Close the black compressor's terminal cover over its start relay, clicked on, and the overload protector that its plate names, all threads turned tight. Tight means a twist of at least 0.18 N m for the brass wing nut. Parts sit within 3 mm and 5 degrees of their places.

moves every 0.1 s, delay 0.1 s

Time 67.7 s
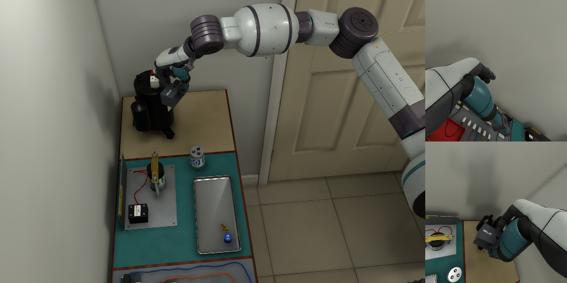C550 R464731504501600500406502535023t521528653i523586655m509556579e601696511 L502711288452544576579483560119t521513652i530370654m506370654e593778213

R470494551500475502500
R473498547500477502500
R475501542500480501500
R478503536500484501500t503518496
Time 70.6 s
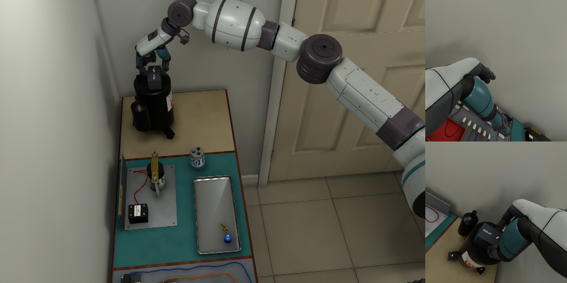C550 R447750533499600500400499491023t522528653i523586655m509556579e578711501 L502711288452544576579483559119t521513652i530370654m506370654e593778213

R500501500t500499500i500501500
hold
Rt500499500
Ri500501500
Rt500497500i500503500
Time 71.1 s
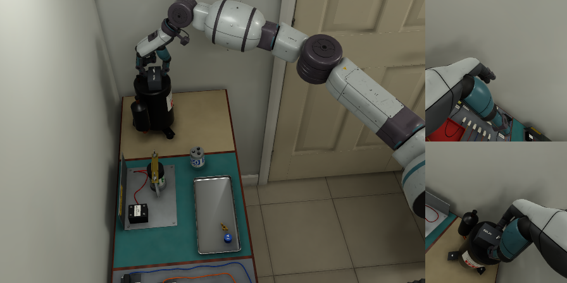C550 R447750533499600500400499491026t522526653i523589655m509556579e578711501 L502711288452544576579483559119t521513652i530370654m506370654e593778213

Rt500494500i499507500m500499504
Rt500495500m500500507
Rt499498500i499503500m500500507
R500498500m500500508
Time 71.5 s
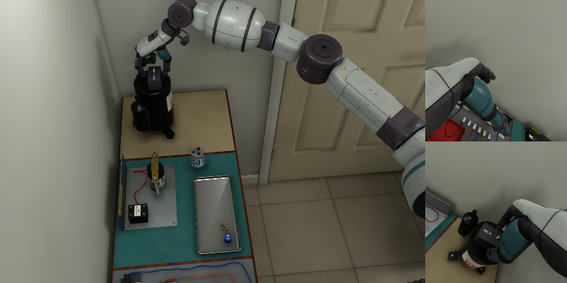C550 R447750533499600500400499491034t522521653i522595655m509555585e578711501 L502711288452544576579483559119t521513652i530370654m506370654e593778213

R501487498m500500506
R503475494m500499506
R509466483501502500500
R515465472501504500500t500502500i500498500e526483516
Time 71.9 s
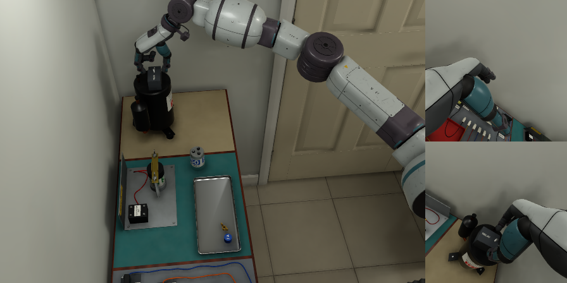C550 R449742530499600501400499493033t521521653i521595655m509554592e581707502 L501711288452544576579483559119t521513652i530370654m506370654e593778213

R521473462500507500500t501500500i500499500e534487522
R524485456499509500500t501505499i501494499m500500499
R525495451499510500500t500502500i500498500m500501500
R527501448499510499500t500502500i500497500
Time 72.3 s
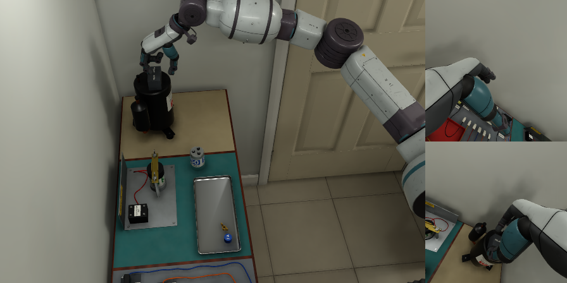C550 R460734509499600501400499507028t522524653i522591654m509554592e596702511 L502711288452544576579483559119t521513652i530370654m506370654e593778213

R528506446499511499500t500508499i501492499m500500498
R528508445500511499500t500500501i500499500m500500501e519500510
R527512445500511499500t500499500i500502500
R526515447499511499500t499497501i499504501
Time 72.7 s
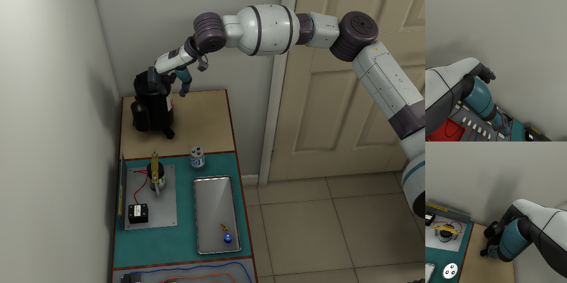C550 R470737489499600502402499521025t522526653i522589654m509554593e605701515 L502711288452544576579483559119t521513652i530370654m506370654e593777213

R526517447499511499500
R527519448499511499500
R527521448499511499500
R526523449499511499500e491496494
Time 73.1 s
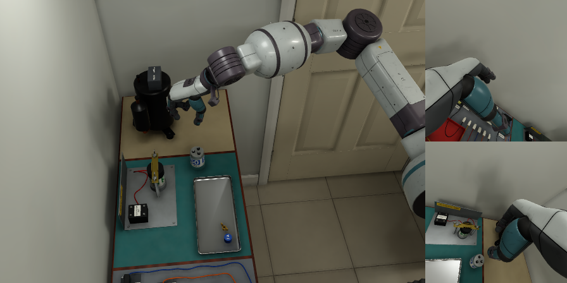C550 R481745467499600501407499537027t521525653i522591655m509555593e606699515 L502711288452544576579483559119t521513652i530370654m506370654e593778213

R525525450500511499500
R524528452500512499500
R524530452500512499500
R524533454500511499500e476493483
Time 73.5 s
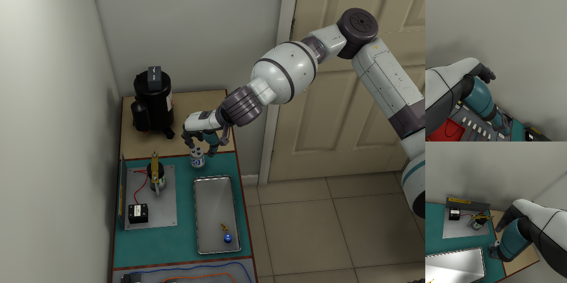C550 R493758443499600501416499554027t521525653i522591655m509555593e600695510 L502711288452544576579483560119t521513652i530370654m506370654e593777213

R522536456499511499500e473496482
R521539458499511499500e469497478
R519543462500511500500
R518547465500511500500
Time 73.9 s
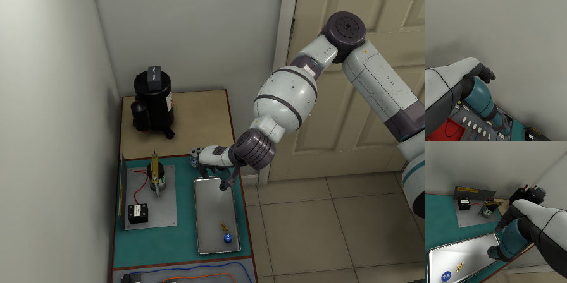C550 R501773428499600501425499566027t521525653i522591655m509555593e587694502 L502711288452544576579483560119t521513652i530370654m506370654e593778213

R515548471500511499500
R511548478500510499500e468513478
R507544486500508499500
R504538492499506500500
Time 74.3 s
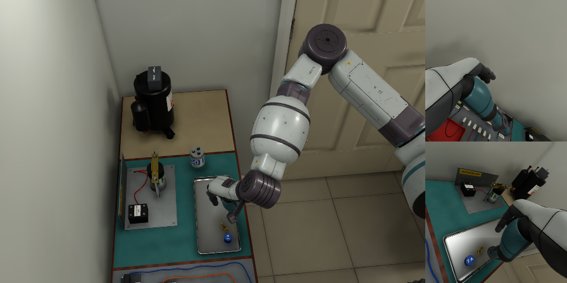C550 R506795418500600501436499577027t521525653i522590655m509555593e574698492 L502711288452544576579483560119t521513652i530370654m506370654e593778213

R502528496
R502520499
R501511500
hold
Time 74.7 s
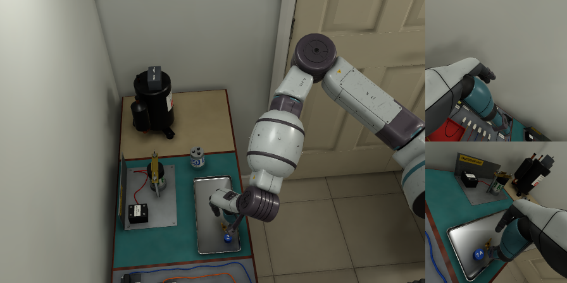C550 R507802417500600501437499578027t521525653i522590655m509555593e570702490 L502711288452544576579483560119t521513652i530370654m506370654e593778213

hold
R500500500
hold
R503501496498500498500
R506502492496500496500
R508503489494500495500
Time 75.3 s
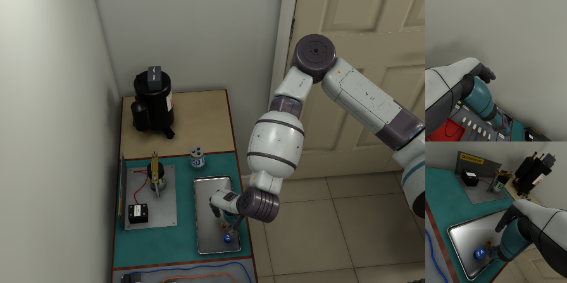C550 R507802416502600499437502578027t521525653i522590655m509554593e570702490 L502711288452544576579483559119t521513652i530370654m506370654e593778213

R508505489492500493500
R507507491492500494500
R505509494
R503508496498500499500
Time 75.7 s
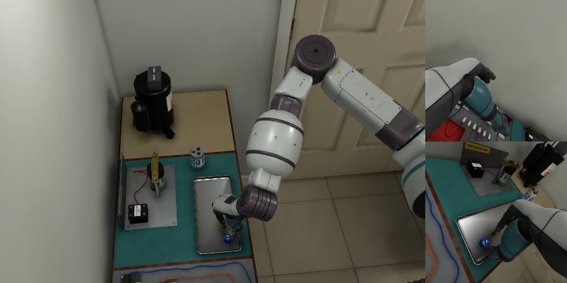C550 R511805411509599489438515577027t521525653i522590655m509554593e570704491 L502711288452544576579483559119t521513652i530370654m506370654e593778213

R501505498
hold
R500501500
hold
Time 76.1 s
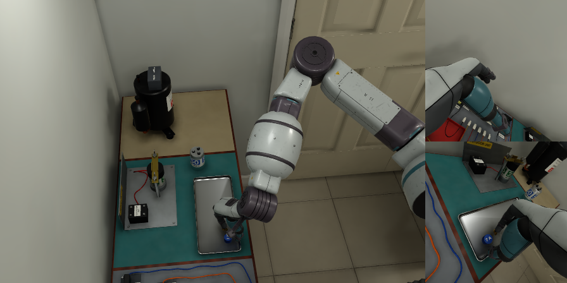C550 R511807410510599488438516577027t521525653i522590655m509555593e570705491 L502711288452544576579483559119t521513652i530370654m506370654e593778213

R500501500
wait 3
R500501500i500500499
hold
hold
R500501500
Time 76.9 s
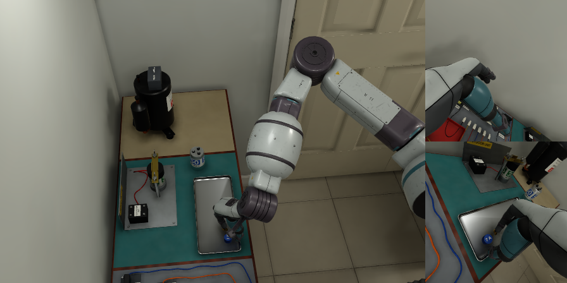C550 R511807410510599488438515577027t521525654i522590654m509555593e570705491 L502711288452544576579483559119t521513652i530370654m506370654e593778213

hold
R500501500
R500501501i500500501
R500502503
R500502505i500501501
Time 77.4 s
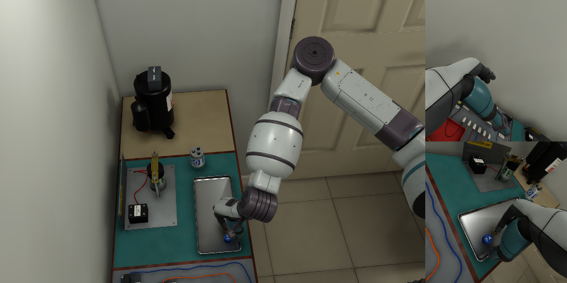C550 R511807411510599488438515577026t521525654i522589654m509555593e570705491 L502711288452544576579483559119t521513652i530370654m506370654e593778213

R501502505
R501502505
R500502505i499503500
R500502505i499504500
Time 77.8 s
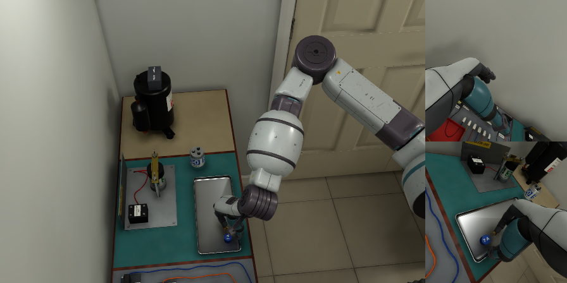C550 R512807413510599488437515577026t521525654i522588655m509555593e572705493 L502711288452544576579483559119t521513652i530370654m506370654e593778213

R500502505
R501502504
hold
R500502501
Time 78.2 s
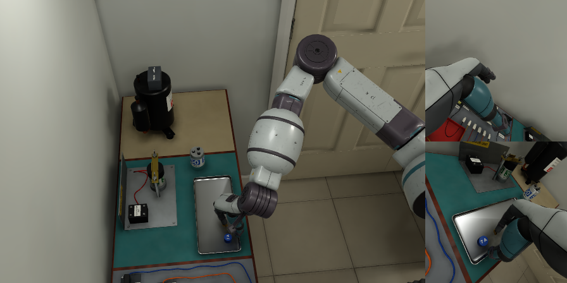C550 R512807414510599488438515577027t521525654i522590655m509555593e573705494 L502711288452544576579483559119t521513652i530370654m506370654e593778213

hold
hold
R500498501
R500494502
R498491505501500501500
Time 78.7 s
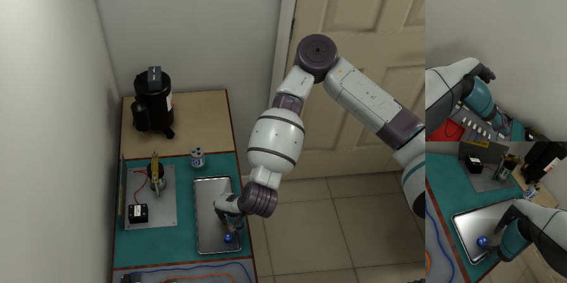C550 R512806415510599488438515577028t521525654i522592655m509555593e573705494 L502711288452544576579483559119t521513652i530370654m506370654e593778213

R495489507504500503500i500499500
R492491508506500505500
R491494509507500506500i500498500
R492497509506500505500
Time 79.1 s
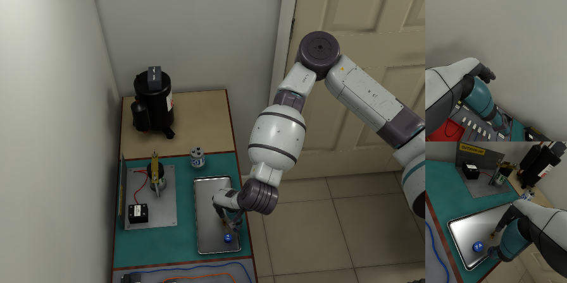C550 R509802418504600495437506577027t521525654i522591655m509555593e573702493 L502711288452544576579483559119t521513652i530370654m506370654e593778213

R495497506505500503500
R498498503
hold
hold
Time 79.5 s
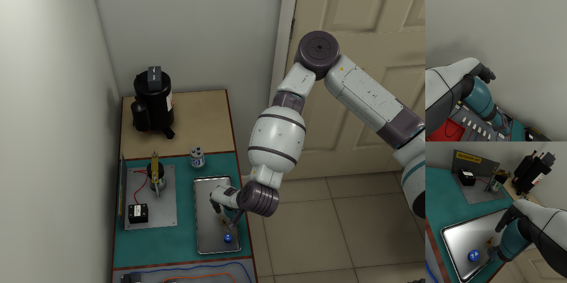C550 R507801420501600500437501578027t521525654i522590655m509555593e573701492 L502711288452544576579483559119t521513652i530370654m506370654e593778213

R499508501500502501500
R499516501500503501500
R499518501500503501500
R499514500
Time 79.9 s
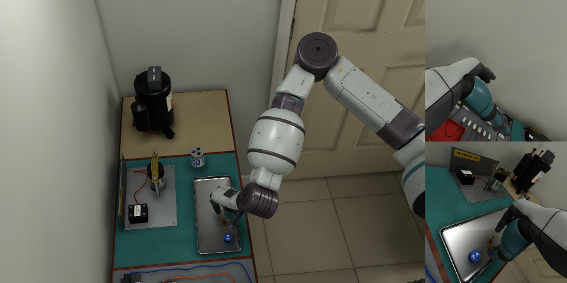C550 R507806420500600500439500579027t521525654i522590655m509555593e571703491 L502711288452544576579483560119t521513652i530370654m506370654e593778213

R500510500
R500506500
hold
hold
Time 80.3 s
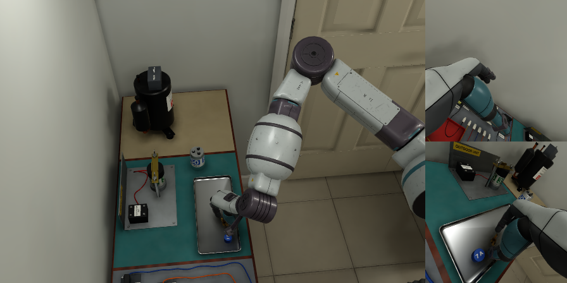C550 R507809420500600500440500580027t521525654i522590655m509555593e570704491 L502711288452544576579483560119t521513652i530370654m506370654e593778213

Rt500503500i500498500
Rt501506500i501495500
Rt500509500i501491500
Rt500505500i500495500
Rt500505500i501495500
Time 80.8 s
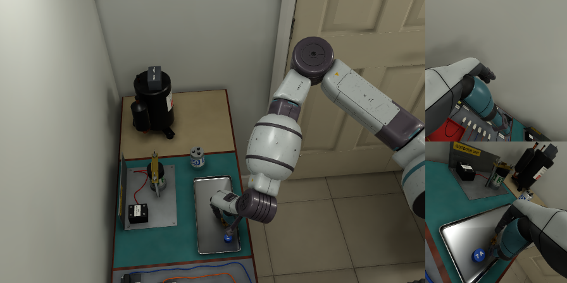C550 R507809420500600500440500580017t521532654i523584655m509555593e570704491 L502711288452544576579483559119t521513652i530370654m506370654e593778213

Rt500501499i500498499
Rt501505499i501495499m500500498
Rt501508498i501492498m500499496
Rt501509498i501491498
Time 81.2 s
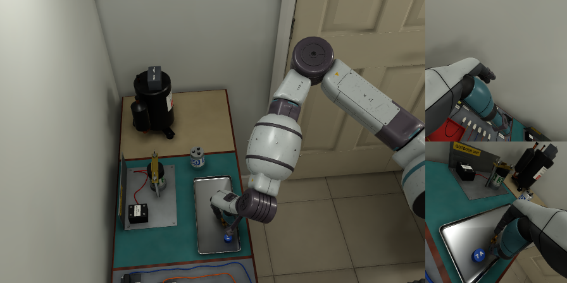C550 R507809420500600500440500580015t521533653i523582655m509554591e570704491 L502711288452544576579483559119t521513652i530370654m506370654e593778213

Rt501509498m500500496
Ri501491498m500500496
Rm500500496
Rm500500496
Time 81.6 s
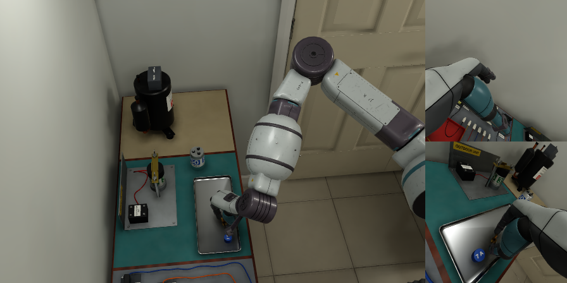C550 R507809420500600500440500580014t522534653i523582654m509554586e570704491 L502711288452544576579483559119t521513652i530370654m506370654e593778213

R500499500
R500491500m500500496
R500480500e506493503
R499467501500499500500m500500496e511488506
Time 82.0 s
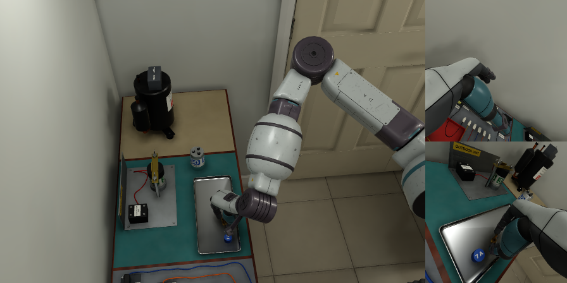C550 R507807421500600500440500580014t522534653i523582654m509554583e571703491 L502711288452544576579483559119t521513652i530370654m506370654e593778213

R498458504500498500500e516484509
R495450510501494500500e524480515
R491446516500491499500m500502498e530483520
R487446523500489499500e534488524
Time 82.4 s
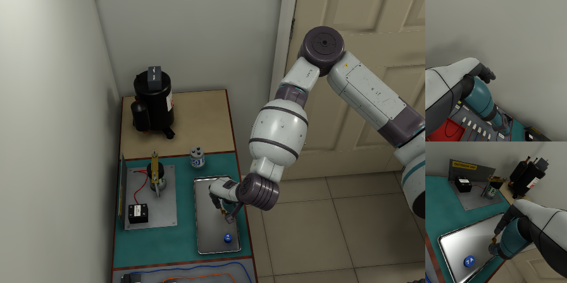C550 R504785424500600500434500575015t522534653i523582654m509555579e581696497 L502711288452544576579483559119t521513652i530370654m506370654e593778213

R485449529500488500500
R482453534500488500500
R480457536500488500500
R478461540500488500500
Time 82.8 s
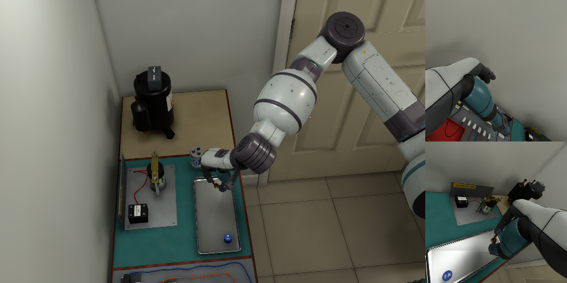C550 R498767436500600500423500564015t522534653i523582654m509556578e595694507 L502711288452544576579483559119t521513652i530370654m506370654e593778213

R477464543500488501500e526509519
R476467545500488501500e521511516
R475470546500488500500e517510513
R474473547500488500500
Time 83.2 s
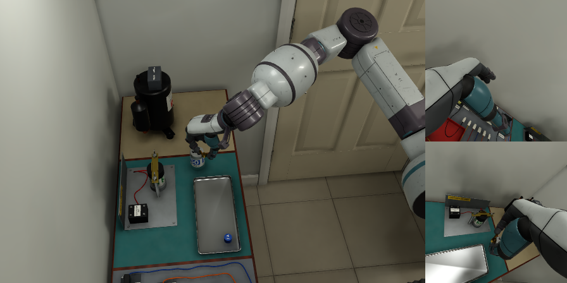C550 R489752454500600500413500549015t522534653i523582654m509556578e604697513 L502711288452544576579483559119t521513652i530370654m506370654e593778213

R473476548500488501500
R473478549500488501500
R473480551500488501500
R473482551501488501500e498506501
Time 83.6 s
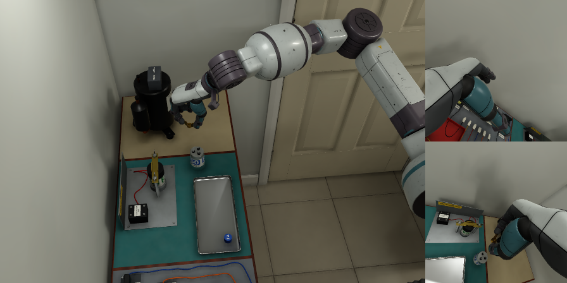C550 R477742475501600499405501532015t522534653i523582654m509556578e607699515 L502711288452544576579483559119t521513652i530370654m506370654e593778213

R472485551501488501500e492506498
R471488552500488501500
R471490552500488500500
R472492553501488500500
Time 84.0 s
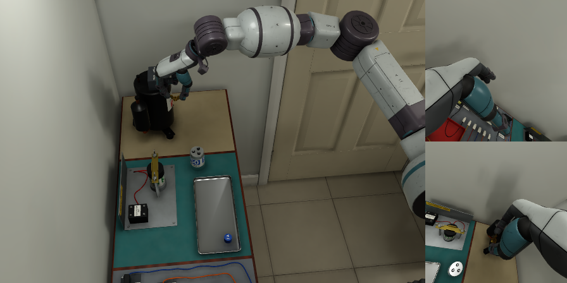C550 R464735500501600499401501513015t522534653i523582654m509556578e601700513 L502711288452544576579483560119t521513652i530370654m506370654e593778213

R472494552501489501500
R473498549501490501500
R475501544501490501500
R479503537501492501500
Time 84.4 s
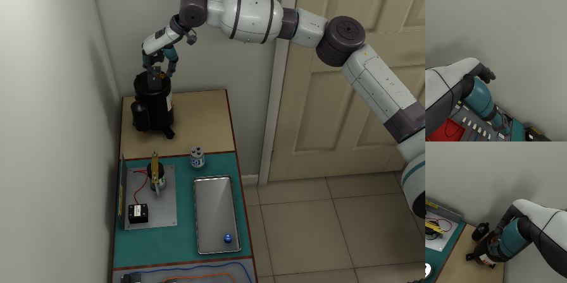C550 R453734521501600500400501497015t522534653i523582654m509556578e587702505 L502711288452544576579483560119t521513652i530370654m506370654e593778213

R482504531501495501500
R487504523
R491504515501499500500
R496503508
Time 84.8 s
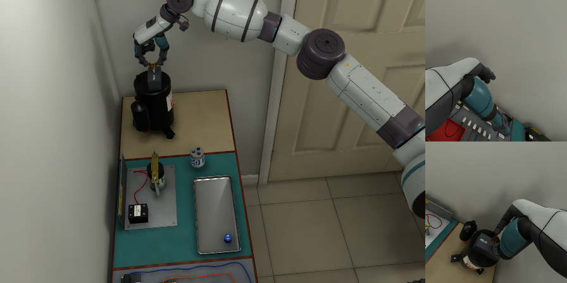C550 R448735531500600500400500492015t522534653i523582654m509556578e574705495 L502711288452544576579483560119t521513652i530370654m506370654e593778213

hold
hold
hold
hold
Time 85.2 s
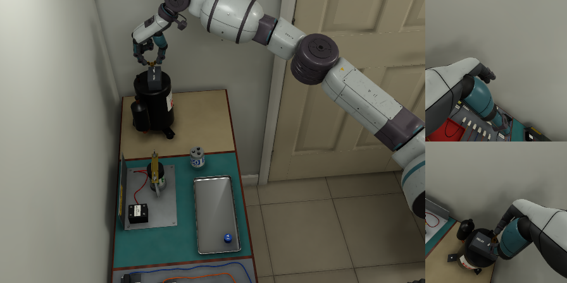C550 R447736533500600500400500492015t522534653i523582654m509556578e573705494 L502711288452544576579483560119t521513652i530370654m506370654e593778213

R500500501
R501501502
R501505501
R501509501
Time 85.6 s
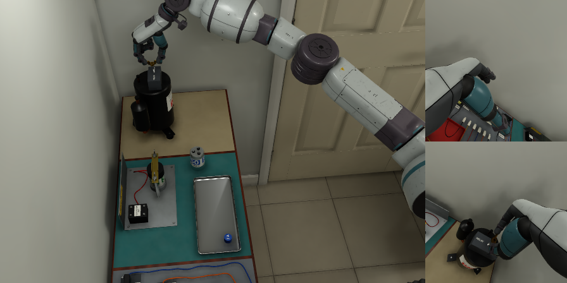C550 R447737533500600500400500492015t522534653i523582654m509556578e573705494 L502711288452544576579483559119t521513652i530370654m506370654e593778213

R501512500
R500512500
R500509500
R500505500
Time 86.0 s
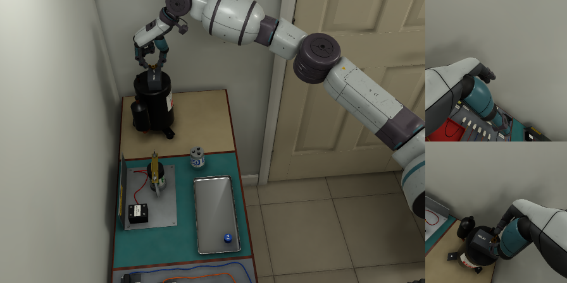C550 R447741533500600501400500492015t522534653i523582654m509556578e575707497 L502711288452544576579483559119t521513652i530370654m506370654e593778213

R500502500
hold
hold
R500502500
